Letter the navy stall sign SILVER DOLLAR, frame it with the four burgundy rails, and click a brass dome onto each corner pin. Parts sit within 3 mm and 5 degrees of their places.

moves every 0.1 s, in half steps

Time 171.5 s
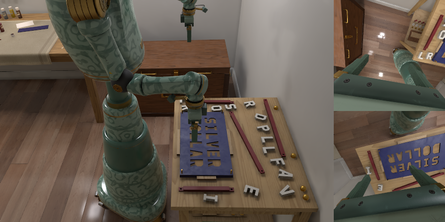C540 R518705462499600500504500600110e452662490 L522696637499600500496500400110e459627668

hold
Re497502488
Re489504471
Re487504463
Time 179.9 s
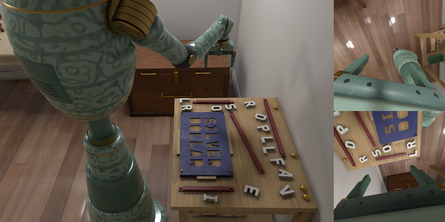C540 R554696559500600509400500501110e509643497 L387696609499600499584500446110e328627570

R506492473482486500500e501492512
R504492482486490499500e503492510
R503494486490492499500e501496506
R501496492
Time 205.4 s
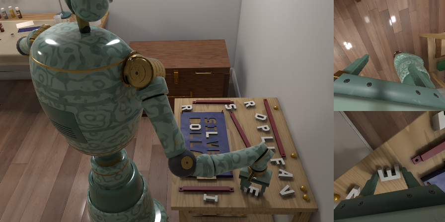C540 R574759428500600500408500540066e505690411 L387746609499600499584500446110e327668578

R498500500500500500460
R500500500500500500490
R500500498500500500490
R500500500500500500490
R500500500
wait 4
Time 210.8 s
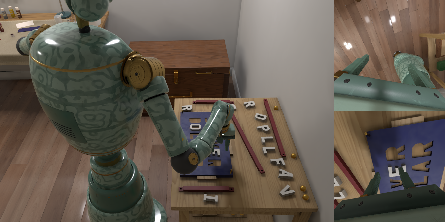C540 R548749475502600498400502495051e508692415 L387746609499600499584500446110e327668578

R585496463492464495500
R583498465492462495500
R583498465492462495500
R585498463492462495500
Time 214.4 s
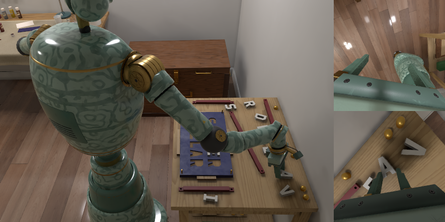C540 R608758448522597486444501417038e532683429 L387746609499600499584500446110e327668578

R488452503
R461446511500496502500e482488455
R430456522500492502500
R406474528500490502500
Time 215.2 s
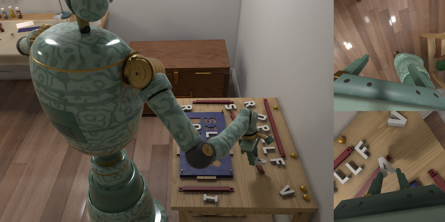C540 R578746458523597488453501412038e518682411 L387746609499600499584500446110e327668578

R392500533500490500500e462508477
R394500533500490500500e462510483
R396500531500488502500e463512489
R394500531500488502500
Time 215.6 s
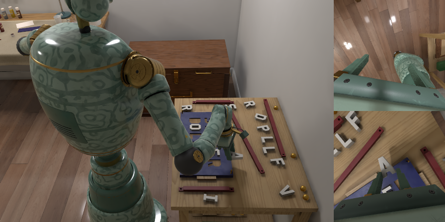C540 R559746465525596490459501409038e509684407 L387746609499600499584500446110e327668578

R394500533500490502500
R396498533500490500500e468520503
R398500533500490500500e462528507
R402500531500490502500e461530511
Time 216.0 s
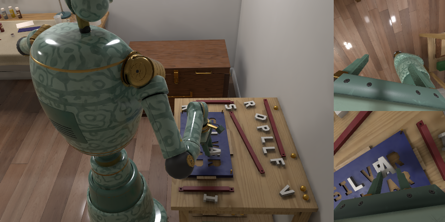C540 R534746473525596492467501406038e502688407 L387746609499600499584500446110e327668578

R410500528500490502500
R432508522
R453516514500496500500
R477518508
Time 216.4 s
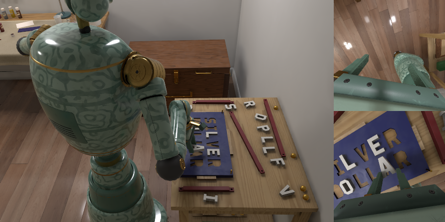C540 R518748478525596493472500404038e495693410 L387746609499600499584500446110e326668578

R494516503
R500512500
R500506500
R500502500
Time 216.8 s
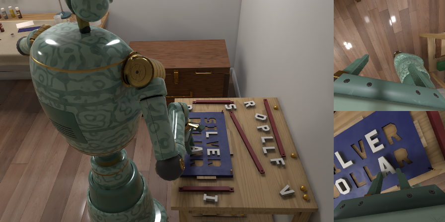C540 R517750478525597493472501404038e495694410 L387746609499600499584500446110e326668578

R500502498
hold
hold
hold
R500504498
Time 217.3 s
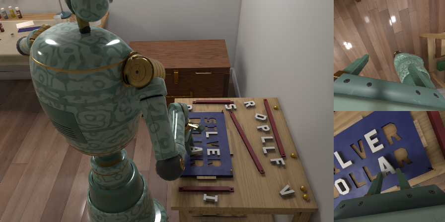C540 R517751478525597493472501404038e495693410 L387746609499600499584500446110e326668578

R502510498500502500500
R502510498
R500510500
R500508500
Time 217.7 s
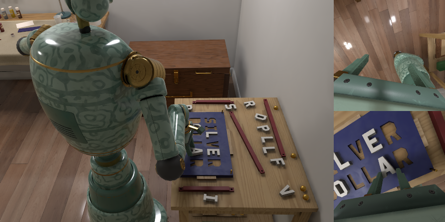C540 R518753478525597493472500404038e495693410 L387746609499600499584500446110e326668578

R500508500
R500510500
R500510500
hold
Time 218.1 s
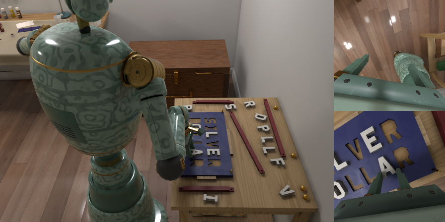C540 R518755478525596493472500404038e495693410 L387746609499600499584500446110e326668578

hold
R500502498500500500510
R500502498500500500509
R500500500
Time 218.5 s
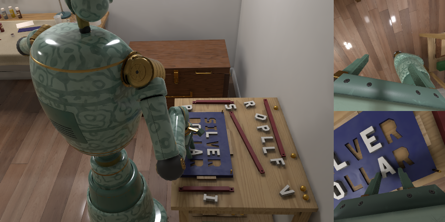C540 R518755478525596493472501404047e495693410 L387746609499600499584500446110e326668578

hold
hold
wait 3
R504476500
R512456503500500500477
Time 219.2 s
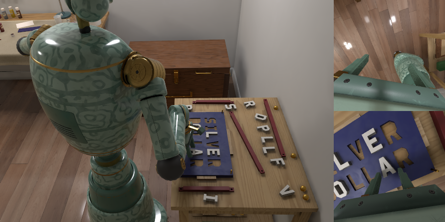C540 R518752478525596493472501404046e496693410 L387746609499600499584500446110e326668578

R545460510500496500500
R578476519500492500500
R598490524500492500500e558496525
R603496525500492500500e559494529
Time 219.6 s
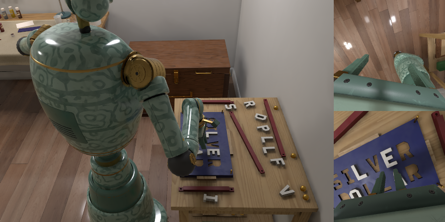C540 R535748482526597494476500403024e505692413 L387746609499600499584500446110e326668578

R605498525500490500500e559492531
R603498525500490500500
R603498525500490500500
R605498525502490500500
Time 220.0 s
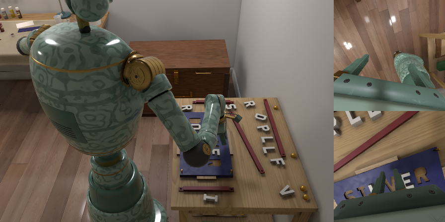C540 R555748486525597495483500401024e517691421 L387746609499600499584500446110e327668578

R603498525502490498500
R603498525500490498500e540498547
R603500525500490498500e537500553
R605500527500490500500e537496557
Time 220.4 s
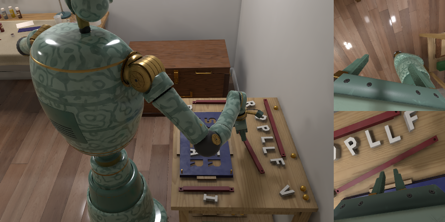C540 R580748492525597498491500400024e527689431 L387746609499600499584500446110e326668578

R605498527502490498500e538494563
R601500525502492498500
R594504524500492498500
R584508521500492498500
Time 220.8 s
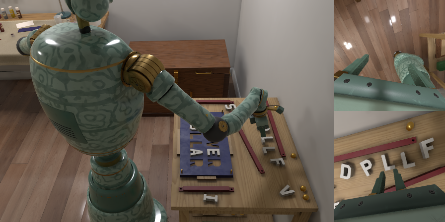C540 R602748497525597500497500400024e535687445 L387746609499600499584500446110e326668578

R560516515500494498500
R535524509500496498500
R514522505
R502516502
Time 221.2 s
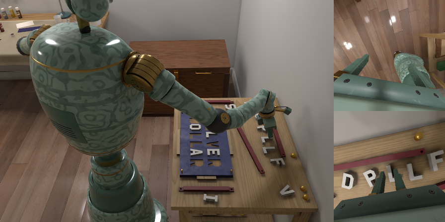C540 R608752499525597500499500400024e538686455 L387746609499600499584500446110e326668578

R498510500
hold
hold
hold
hold
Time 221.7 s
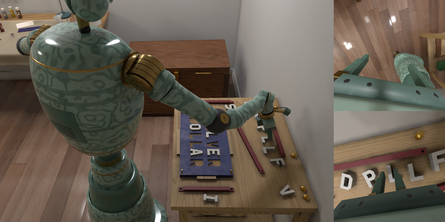C540 R608753499526597500499500400024e538686455 L387746609499600499584500446110e326668578

R500510500
R498522500
R498526500
R500522500
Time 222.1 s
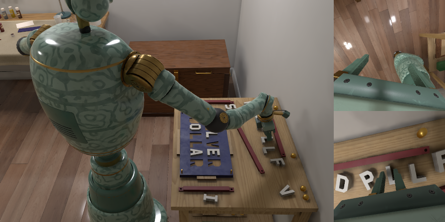C540 R608758499526597500499500400024e538687457 L387746609499600499584500446110e326668578

R500512500
hold
hold
R500500500500500500476
hold
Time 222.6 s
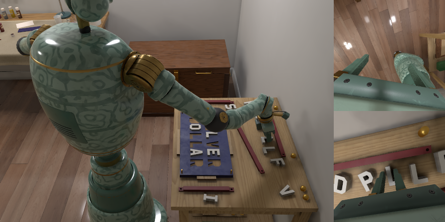C540 R608759499526597500499500400018e537687458 L387746609499600499584500446110e326668578

hold
hold
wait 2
R498474498
R490450499
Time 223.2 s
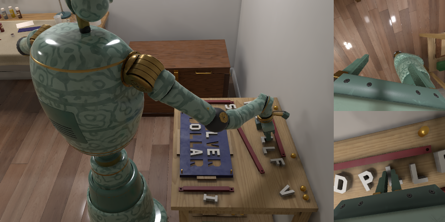C540 R608757499526597500500500400011e537687457 L387746609499600499584500446110e326668578

R459446495500502500500
R425456492
R403472492e470514428
R395488491
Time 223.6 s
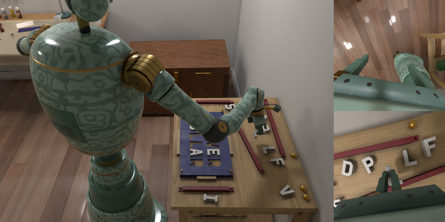C540 R595747498527596500499500400011e534688443 L387746609499600499584500446110e327668578

R391496491
R389500492500502502500
R391500489e464512459
R389500490498502502500e461514463
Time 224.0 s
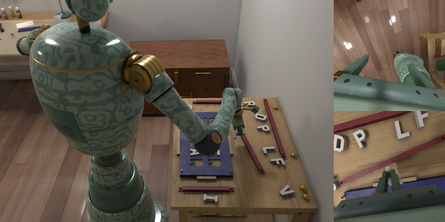C540 R572746497527596500498501400011e526690431 L387746609499600499584500446110e327668578

R389500492e463514469
R391502491e462514473
R389502492500502502500e460516475
R391500491e456518482
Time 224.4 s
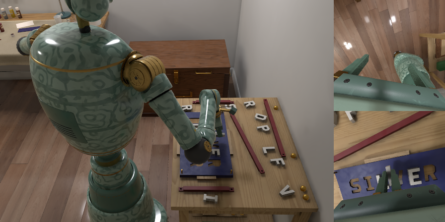C540 R548746496527596500497500400011e518693425 L387746609499600499584500446110e327668578

R395500491e455522486
R405500492e455520490
R427508494
R451516496500502502500
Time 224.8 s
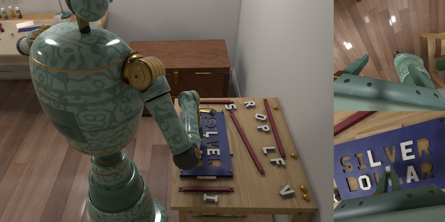C540 R528747494527596500497501400011e509697423 L387746609499600499584500446110e327668578

R476520498
R494516499
R500512500
R500508500
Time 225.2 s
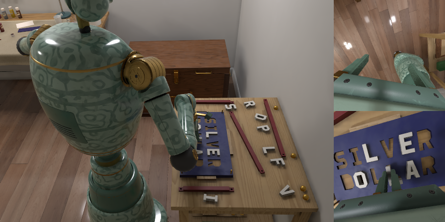C540 R525750494526597499496500400011e507698422 L387746609499600499584500446110e327668578

hold
hold
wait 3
R500506500
R500510502
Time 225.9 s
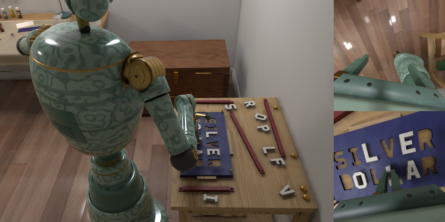C540 R525751494526597499496501400011e507698422 L387746609499600499584500446110e327668578

R500512502
R500512500
R500510498
R500508498
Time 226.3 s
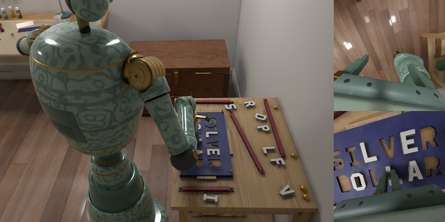C540 R526754494526597499496501400011e507698423 L387746609499600499584500446110e327668578

R498510500
R498510500
R500504500
hold
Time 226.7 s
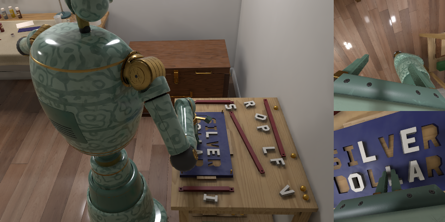C540 R525756495526597499496501400011e507698423 L387746609499600499584500446110e327668578

hold
R500500500500500500510
R500500500500500500509
hold
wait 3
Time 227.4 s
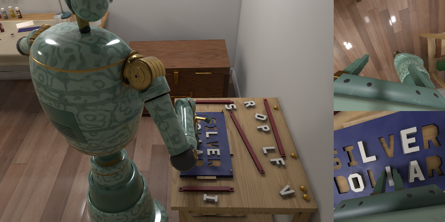C540 R525756495526597499496501400020e507698423 L387746609499600499584500446110e327668578

R500474502
R499452508500504500540
R496458526502518502540
R494476547504530504540
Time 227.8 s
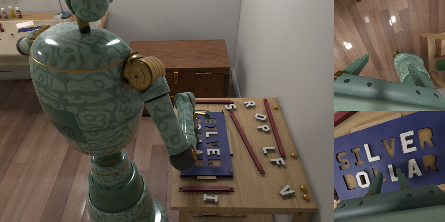C540 R525749496526597499493501400038e505701426 L387746609499600499584500446110e327668578

R491488559505536506513
R489496561505536506500e453546584
R491500559505536506500e453538582
R491500559505538506500
